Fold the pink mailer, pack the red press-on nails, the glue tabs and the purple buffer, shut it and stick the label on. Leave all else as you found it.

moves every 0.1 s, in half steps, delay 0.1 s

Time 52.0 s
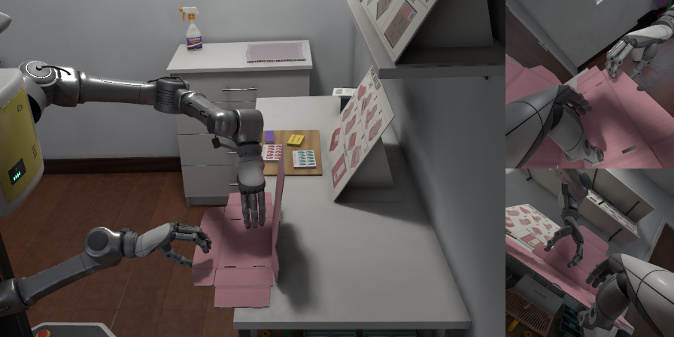C528 R453707530578563499563422499055t513515634i524586636m506587635r489587631e319721506 L486699557502600500493500600076t511493635i525402636m506401635r489401631e429649649

L505534491500502503500t500487500i500507501m500505500r500502500
R504500501e510500495 L503532494500502503500t500500501i500502500m500501500e502510483
R514500502e523502486 L500530497499502501500t500502500
R523500502500498497500e532504477 L500524500500502500500
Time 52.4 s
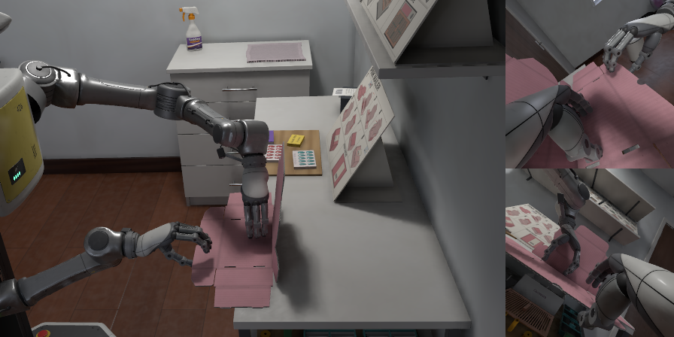C528 R454707530578563499563422499055t513515634i524586636m506587635r489587631e319721506 L487706556500600500495500600068t512490635i525406636m506405635r489403631e430652645

R524502503e534506474 L497520500
R520502502500498497500 L499522501501502501500t500503499
Lt500502500
R503500500500498500500 Lt500502500i500499500
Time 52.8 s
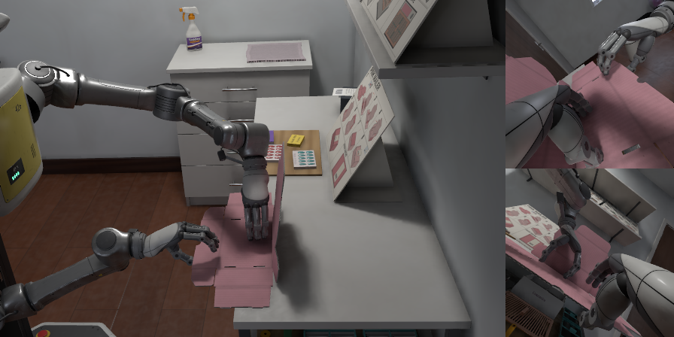C528 R458707531579561499561421499055t513515634i524586636m506587635r489587631e325721502 L487707555500600500496500600072t511493633i525405635m506405634r489403631e430652644

L497522503
Li500498501m501498502
hold
Lt500502501m501497502
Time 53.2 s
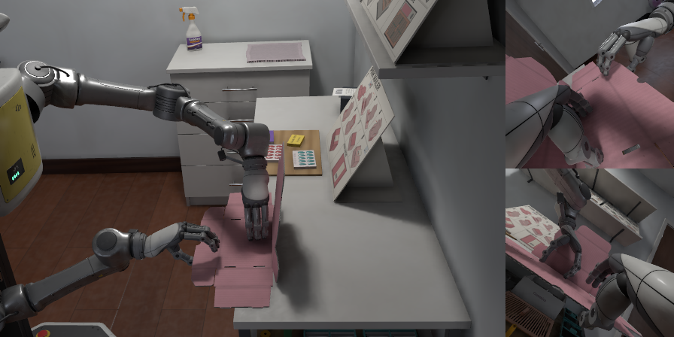C528 R458707531579561500561421500055t513515634i524586636m506587635r489587631e326721501 L487706555500600499496501600072t511494634i525405635m506405635r489403631e430652644

Li500497500
Lt499503500m501497501
R503500500
Lm501496502
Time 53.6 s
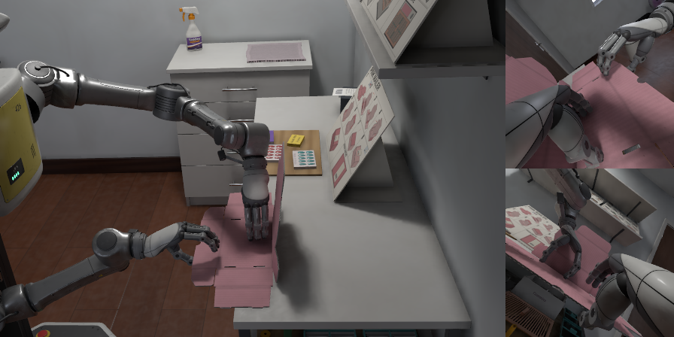C528 R458707531579561500561421500055t513515634i524586636m506587635r489587631e326721501 L487706555500600499495501600072t511493634i525405636m506405635r489403631e430652644

Lt499504500
R500500500 Li500497499
Lm501495501
R500496500 Li500501500
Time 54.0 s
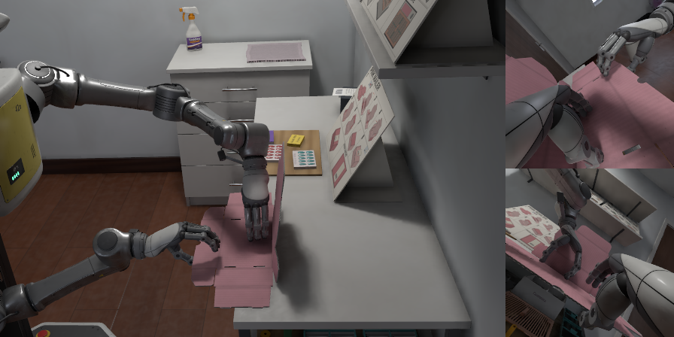C528 R458707531579561500561421500055t513515634i524586636m506587635r489587631e326721502 L487706555500600499495501600074t511494634i525402635m506406635r489403631e430652644

R500478500500500506500e523502469 L499526504
R501460499500500511500t500502500i500498500m500498500r500498500e550502443 L497530503m501494502
R507454498501500517500t500504500m500499500r500496500e574498434 Lt499504500i500501500m501493502
R515456498500500521500t501514498i500493499m500497499r500495500e589492441 Li500501500
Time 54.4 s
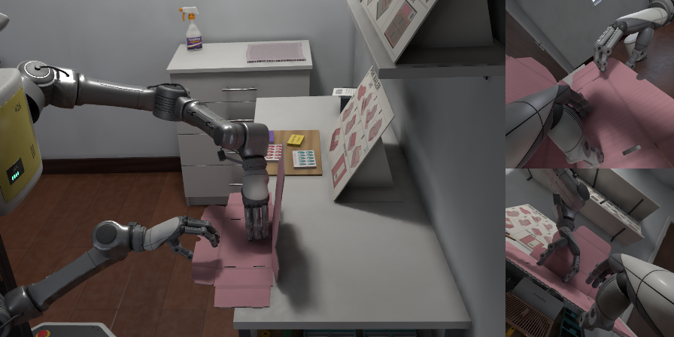C528 R458702531576565500565424500055t513514634i524585636m506586635r489586631e330722496 L487706555500600500495500600073t511494634i525403635m507406635r489403631e430652644

R524458498500500524500t502528495i499487498m500494499e602486447 L497530506i500501500m501492502
R532462497500500524500t503533493i499485497m500492498e608478453
R540468498501500523500t504539488i499484496m500491498e610472460 Lm501491502
R545474498500500524500t502530490i500491498m500495499e606466467 Lt499504499
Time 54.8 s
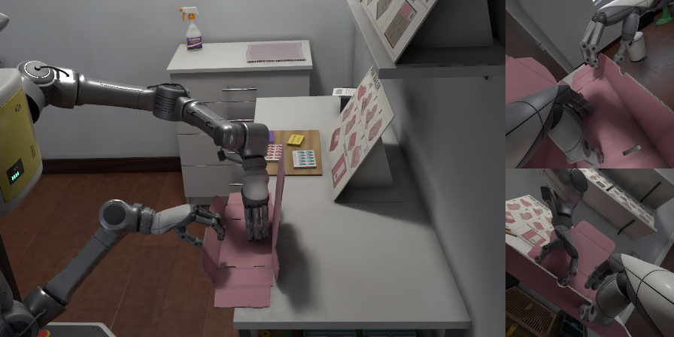C528 R463695530565576500576435500028t515530632i523570633m506579634r489581631e350719485 L487706555500600500495500600073t511494634i525403635m507406635r489403631e430652644

R548486495498500528500t501520493i500491498m500491499r500498500e600466483 Li500502500m501490502
R548496495500500533500t498504500i500498500m500494500r500495500e596462490
R545506495502500537500t495476509i501510504m500500502r500493500e588462499 Lm501490502
R542510495502502537500e578462506 Lm501489502
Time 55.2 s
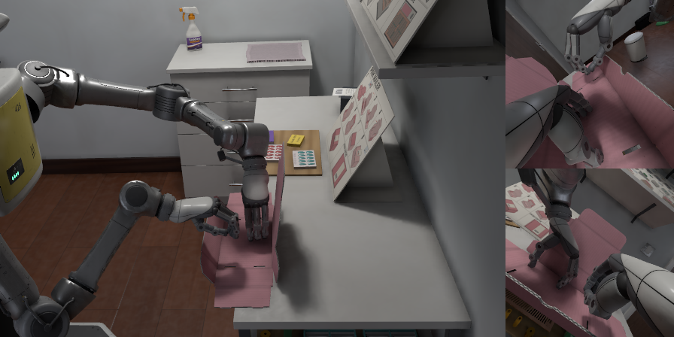C528 R472694530548588500588452500000t519550627i524563632m506570633r489578631e370712481 L487706555500600499495501600074t511494633i525403635m507405635r489403631e430652644

R540514498500500538500i501509503e575458501
R538518497500500535500m500501501e572456490
R531526496501500523500e543472488 Lm501489502
R520530496e512492492
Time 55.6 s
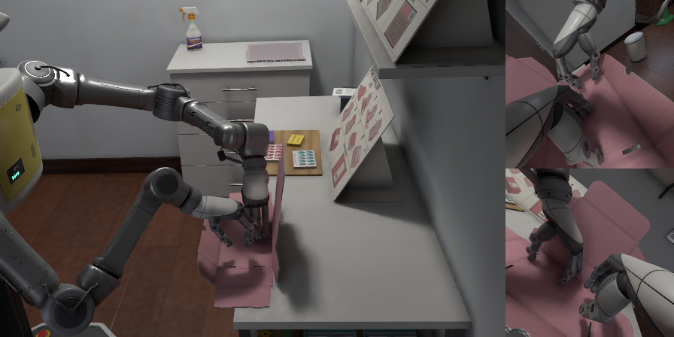C528 R479698529524597500597476500030t515528634i525574636m506574635r489574631e386704481 L487706555500600499495501600073t511494633i525404635m507405635r489403631e430652644

R510520498 Lt499504501m501488503
hold
R500502500 Lm501487503
Lt499505500i500499500
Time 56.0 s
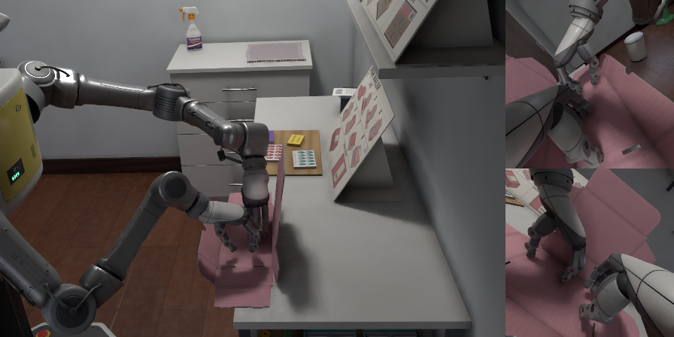C528 R481701529523597500597477500030t515528634i525574636m506574635r489574631e387703480 L487706555500600499495501600072t511493634i525405635m507405635r489403631e430652645

Lm500487502
Lt499506499
hold
Lt499507499m500486501
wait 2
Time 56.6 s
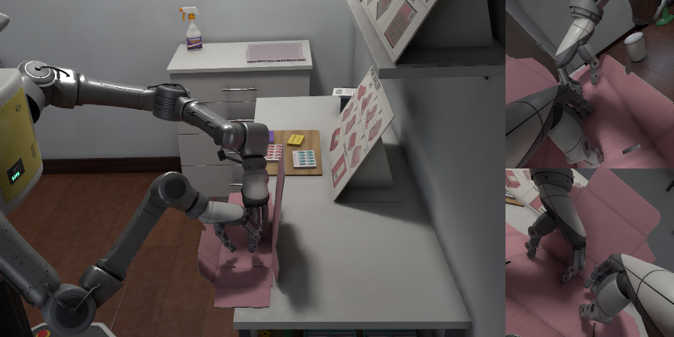C528 R480701529523597500597477500030t515528634i525574636m506574635r489574631e387703480 L487706555501600499495501600073t511493634i525404635m507405635r489403631e430653645

hold
Lm500485501
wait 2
Lt499507499
hold
Lt499508500m500485502
Lm500484502
hold
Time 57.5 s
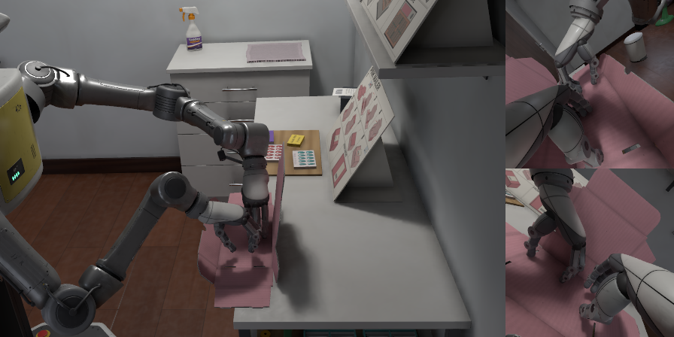C528 R480701529523597500597477500030t515528634i525574636m506574635r489574631e387703480 L487706556500600499495501600073t511494633i525404635m506404635r489403631e430652645

Lt499507499
hold
hold
hold
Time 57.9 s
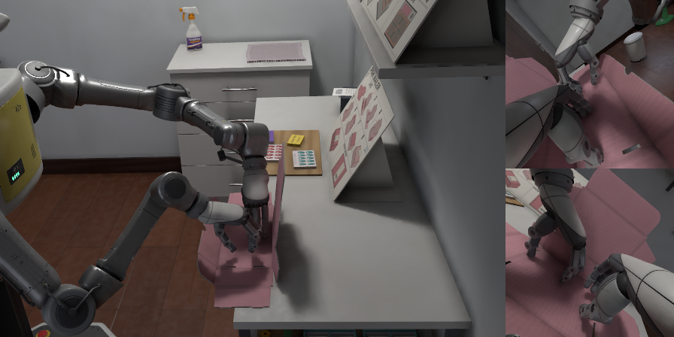C528 R480701529523597500597477500030t515528634i525574636m506574635r489574631e387703480 L487706555501600499495501600074t511494634i525404635m506404635r489403631e430652645

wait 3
Lt499506499
hold
Lt499505500
Lt499504500
hold
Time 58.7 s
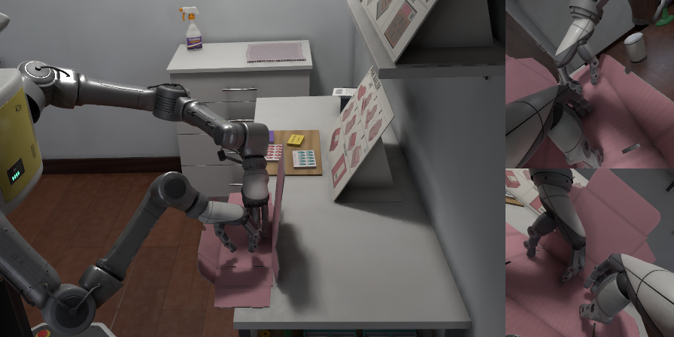C528 R480701529523597500597477500030t515528634i525574636m506574635r489574631e387703480 L487706556501600499495501600073t511493633i525404635m506403635r489403631e429653645

Lt499504500
Lt499503500
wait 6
Lt500503500
hold
hold
Lm501486502
hold
Lt500502501
hold
Lm500486502
hold
hold
Lt499503500m500487501
hold
Lt499504500
hold
hold
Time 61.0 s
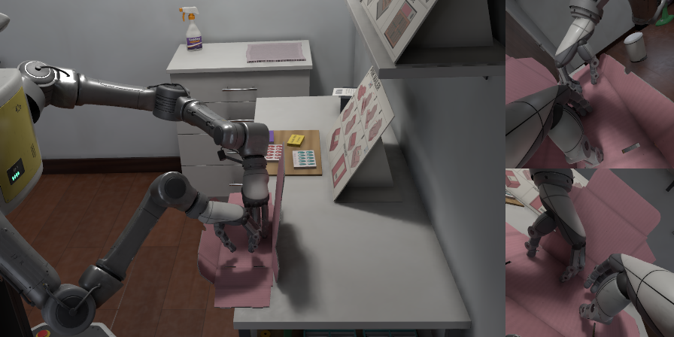C528 R480701529523597500597477500030t515528634i525574636m506574635r489574631e387703480 L487706556501600499495501600073t511493634i525404635m507403635r489403631e430652645

Lt499504500m500487502
Lt499505500
Lm500488502
hold
hold
hold
Lt499505500
hold
hold
Lt499506499
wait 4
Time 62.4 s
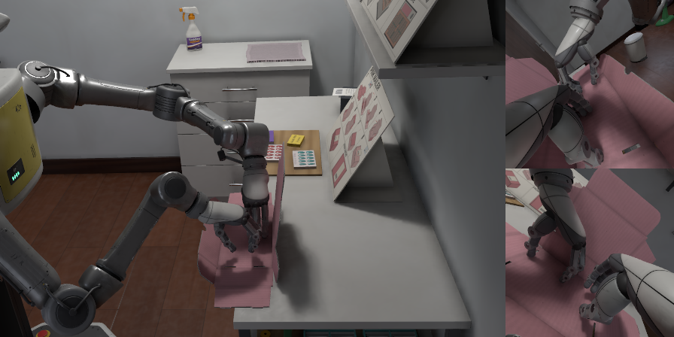C528 R480701529523597500597477500030t515528634i525574636m506574635r489574631e387703480 L487706555501600499495501600073t511493634i525404635m506404635r489403631e430653645

hold
Lt499505500
hold
hold
Lt499505500m500487501
hold
hold
hold
hold
Lm500487502
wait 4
R500498500
R494484500499500499500
R486472501500500494500
R475470501499500483500
